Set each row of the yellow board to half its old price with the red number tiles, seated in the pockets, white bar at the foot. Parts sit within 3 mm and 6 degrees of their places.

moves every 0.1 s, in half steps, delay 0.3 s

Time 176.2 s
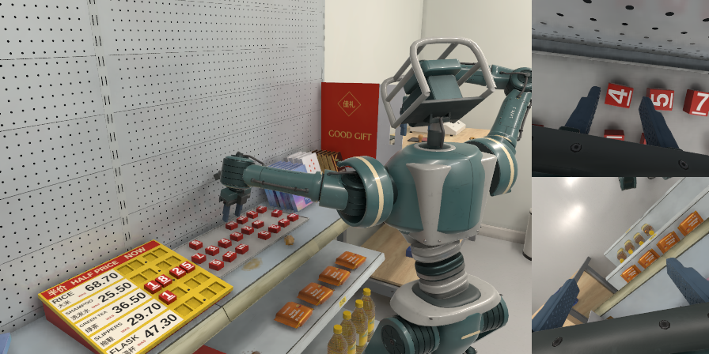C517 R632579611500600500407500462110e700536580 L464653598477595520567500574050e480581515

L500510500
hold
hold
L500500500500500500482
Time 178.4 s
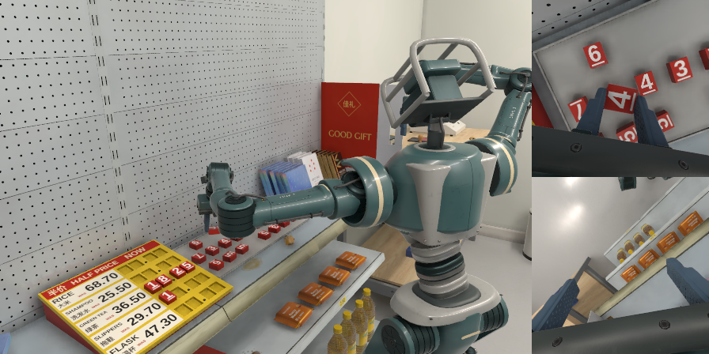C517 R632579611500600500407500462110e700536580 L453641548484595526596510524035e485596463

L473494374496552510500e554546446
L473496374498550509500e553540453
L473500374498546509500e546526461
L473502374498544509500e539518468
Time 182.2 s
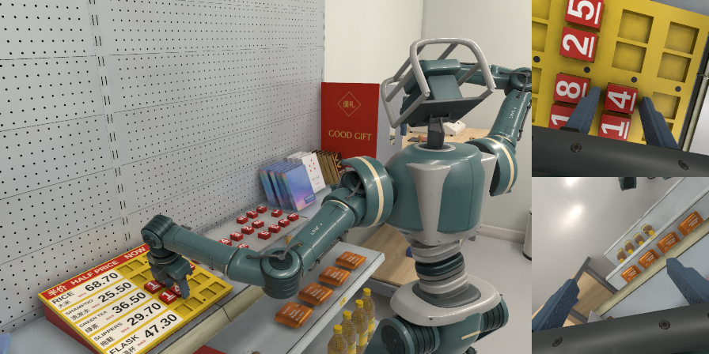C517 R632579611500600500407500462110e700536580 L440652485505594533579517441050e507613440

L536470583494476500500e496502504
L543480605493468499500e488500511
L542488612493464499500e477490517
L543494614491458498500e466478523
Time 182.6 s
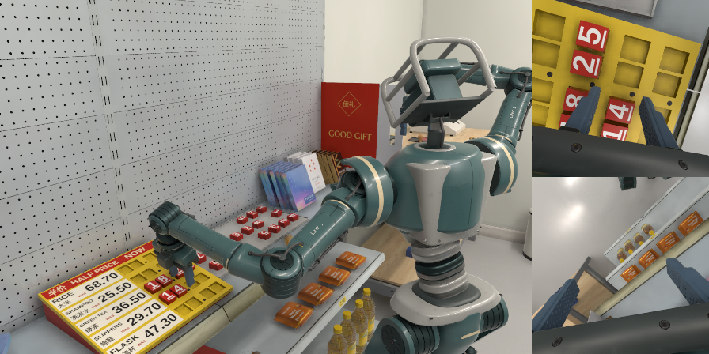C517 R632579611500600500407500462110e700536580 L445645495501595531584516449050e506613440

L543498614491454498500e454470537
L545502615491452498500e445462550
L543502614491450495500e436450569
L545504615490446494500
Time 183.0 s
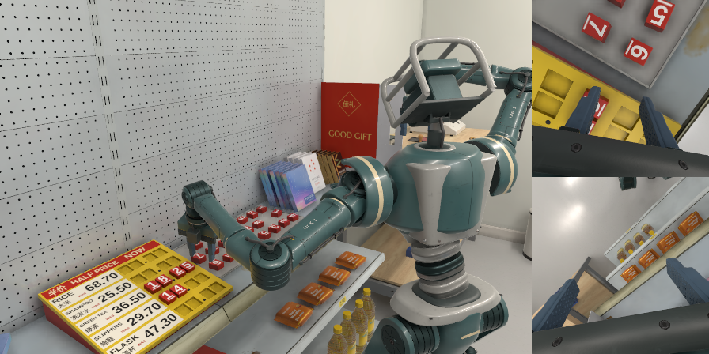C517 R632579611500600500407500462110e700536580 L455643520493597524596513476050e499608446

L545506615493446493500
L548508615494446492500
L546506614492448491500
L546508614492450491500
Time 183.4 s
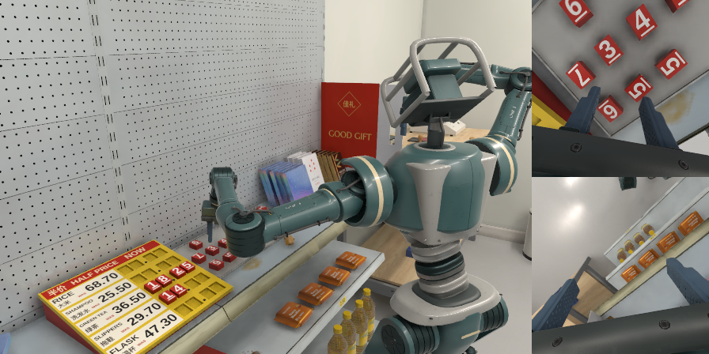C517 R632579611500600500407500462110e700536580 L465644545489599512599509514050e484595465

L549510616495450490500
L549510616498454490500e502460633
L548510615498458490500e515468631
L544510607500464492500
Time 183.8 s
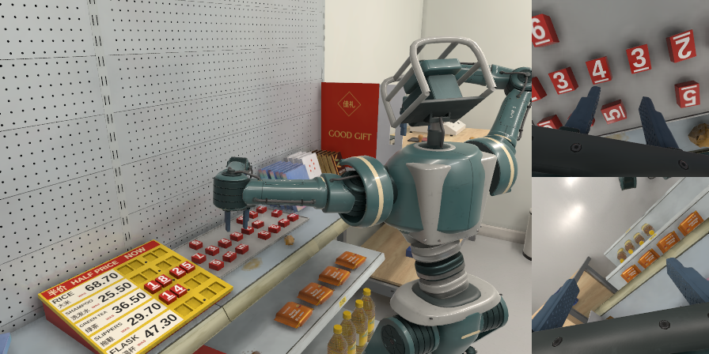C517 R632579611500600500407500462110e700536580 L475646570493600502586505550050e478581494

L541510595498472493500
L528508573500480494500
L520506550501488499500
L508504524501494499500
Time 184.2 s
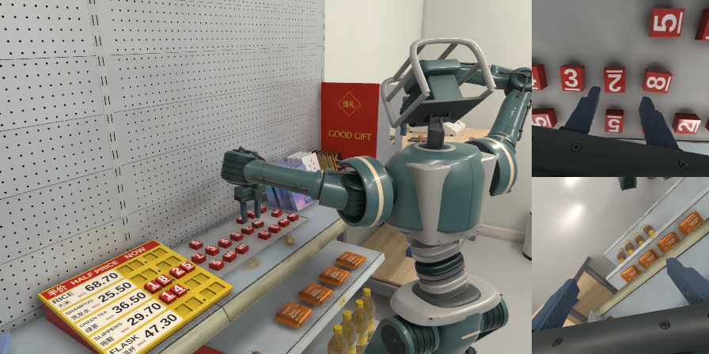C517 R632579611500600500407500462110e700536580 L485649593499600499570502571050e483577521

L502500507
hold
hold
L501516501501500501500
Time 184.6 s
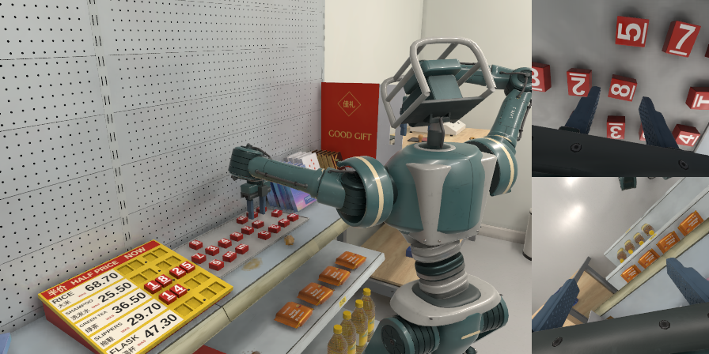C517 R632579611500600500407500462110e700536580 L487650600500600498565501576050e485578528

L504532501504500501500
L504536501
L501532499500500500493
L500520500500500500500
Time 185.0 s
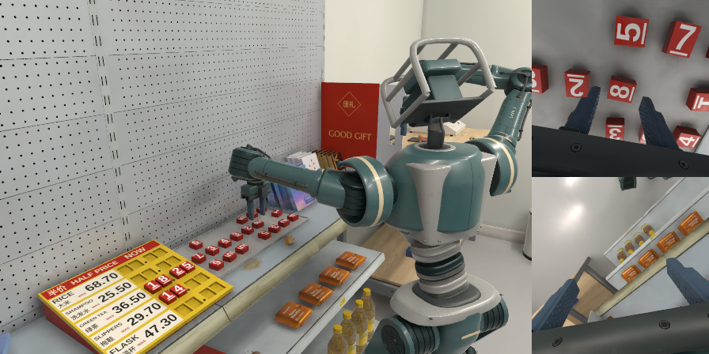C517 R632579611500600500407500462110e700536580 L488653600500600500566500576050e485579528

L500510500
hold
L500500500
hold
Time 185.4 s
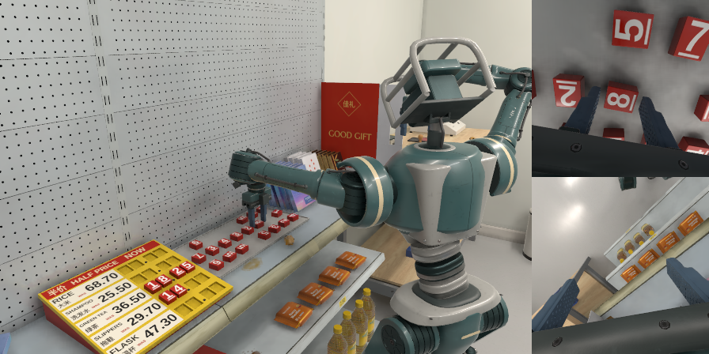C517 R632579611500600500407500462110e700536580 L488658600500600500566500576050e485581528

L500500500500500500482
L500500500
hold
hold
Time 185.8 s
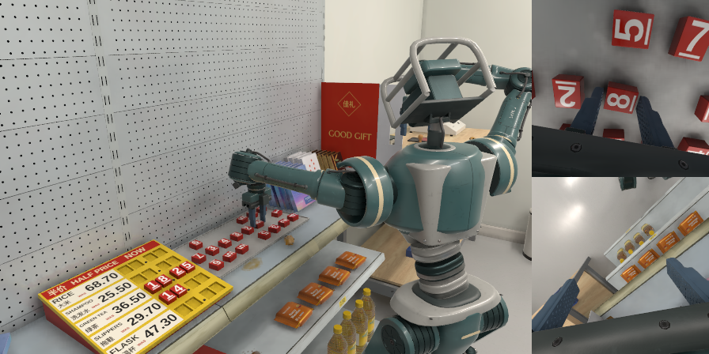C517 R632579611500600500407500462110e700536580 L488658600500600500566500576038e485581528

hold
L498478496
L493454483500502500500
L480448444499514501500
L466452406495528503500
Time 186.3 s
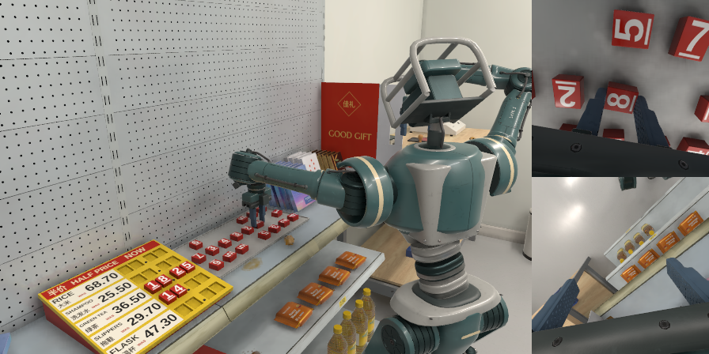C517 R632579611500600500407500462110e700536580 L488656600500600500566500576035e484580527

L457462383495538503500e475490390
L453472378493544505500
L452480374492548506500
L452484371491554508500
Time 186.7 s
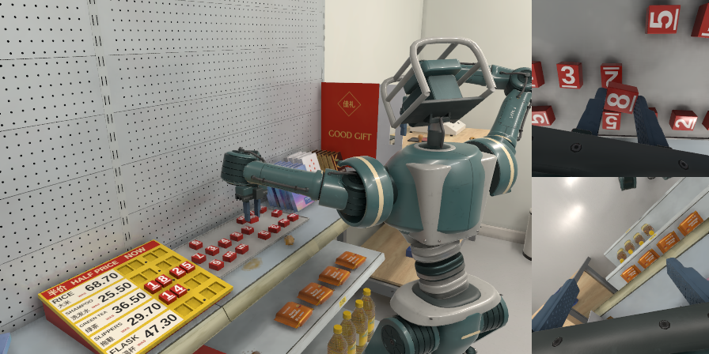C517 R632579611500600500407500462110e700536580 L481645582498600499578502562035e480577509

L450486370492558509500
L450488373494558510500
L450490373494558510500
L450492373494558510500
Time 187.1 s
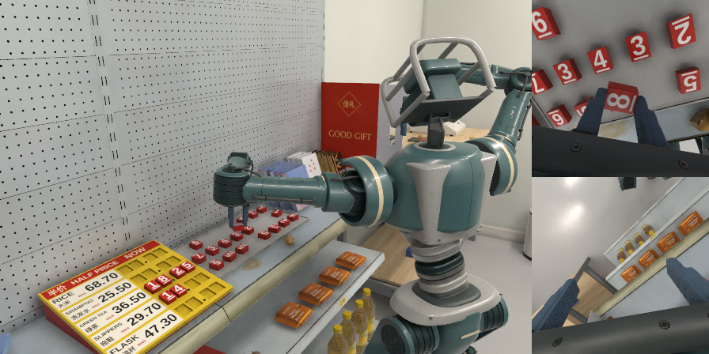C517 R632579611500600500407500462110e700536580 L471641554491600497596509526035e479584481

L450494373495556509500e559584400
L452498374496556510500e570572407
L453502375498552509500e574542414
L453502378498546509500e573514421
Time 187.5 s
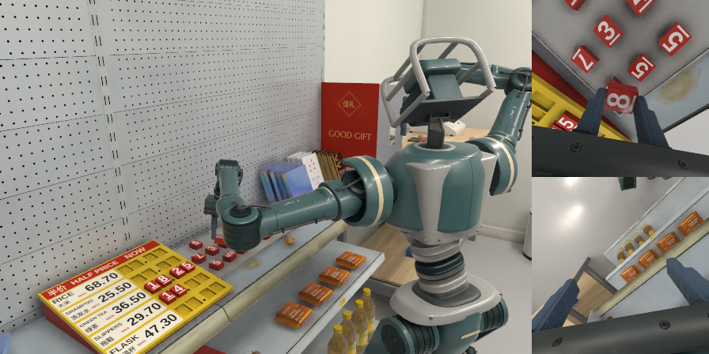C517 R632579611500600500407500462110e700536580 L460639527483599500597516483035e489602457

L458504390499536507500e565512440
L467504411500528506500e550516462
L474506436500518503500e534514477
L483506458500510503500
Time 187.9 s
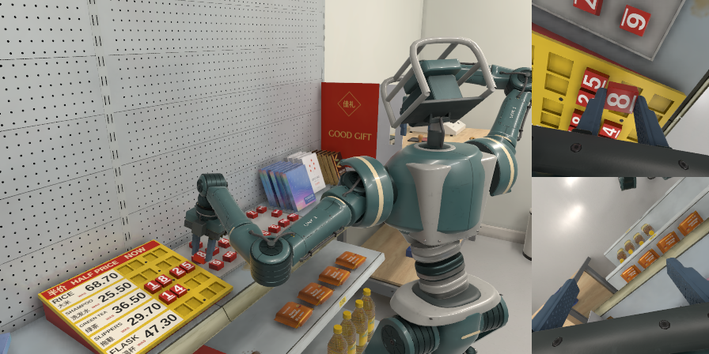C517 R632579611500600500407500462110e700536580 L452640504479598506586521453035e502607443

L492504479499506501500
hold
hold
L500500500
